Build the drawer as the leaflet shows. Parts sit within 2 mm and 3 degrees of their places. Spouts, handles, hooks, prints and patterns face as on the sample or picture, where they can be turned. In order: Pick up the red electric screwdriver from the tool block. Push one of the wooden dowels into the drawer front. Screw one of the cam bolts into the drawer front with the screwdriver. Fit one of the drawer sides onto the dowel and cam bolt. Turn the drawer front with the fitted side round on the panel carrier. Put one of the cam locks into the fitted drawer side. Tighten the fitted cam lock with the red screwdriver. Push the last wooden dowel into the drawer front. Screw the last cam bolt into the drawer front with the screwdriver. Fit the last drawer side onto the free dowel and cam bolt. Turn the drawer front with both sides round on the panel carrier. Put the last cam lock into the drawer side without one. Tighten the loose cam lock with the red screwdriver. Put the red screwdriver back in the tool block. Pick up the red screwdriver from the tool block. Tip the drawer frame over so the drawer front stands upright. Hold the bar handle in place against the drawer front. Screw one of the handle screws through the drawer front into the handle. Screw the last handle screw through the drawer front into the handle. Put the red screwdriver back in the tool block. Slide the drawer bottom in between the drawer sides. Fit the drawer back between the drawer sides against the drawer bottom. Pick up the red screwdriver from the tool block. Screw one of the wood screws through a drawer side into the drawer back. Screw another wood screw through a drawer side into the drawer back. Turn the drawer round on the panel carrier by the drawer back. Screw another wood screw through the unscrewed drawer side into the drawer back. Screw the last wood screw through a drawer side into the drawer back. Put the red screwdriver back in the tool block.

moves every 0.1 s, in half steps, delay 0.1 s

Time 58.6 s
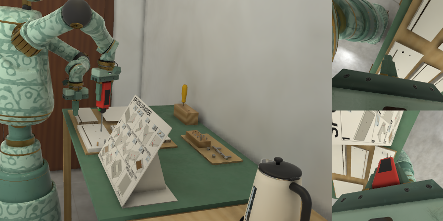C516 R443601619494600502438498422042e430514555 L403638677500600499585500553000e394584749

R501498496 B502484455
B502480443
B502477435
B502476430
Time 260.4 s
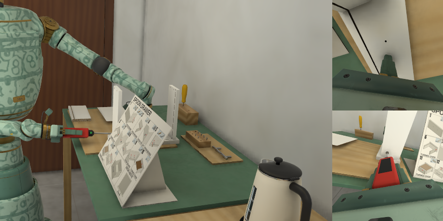C516 R418645635594512532534457416042e299621599 L486653657501600500518500598000e430582700

R524500505
R524500505
R524502505
R516504505502500501490
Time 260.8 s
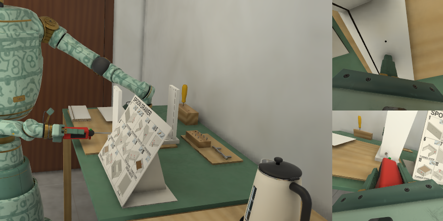C516 R421645636594512531533456417055e301621601 L486653657501600500518500598000e430582700

R518504503500500503490
R521504506500502503490
R522504507
R524504508
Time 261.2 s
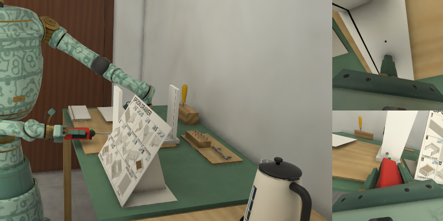C516 R421645636594511532534457416055e302621601 L486653657502600500517500598000e430582700

R525504506
hold
R527504508
hold
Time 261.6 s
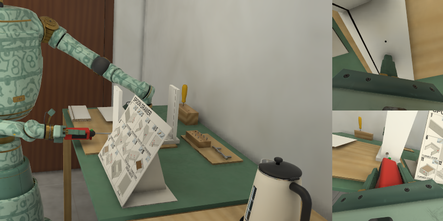C516 R421645636594511532534457416055e302621602 L486653657502600500517500598000e430582700

hold
R524502505
R519502504
R513502502
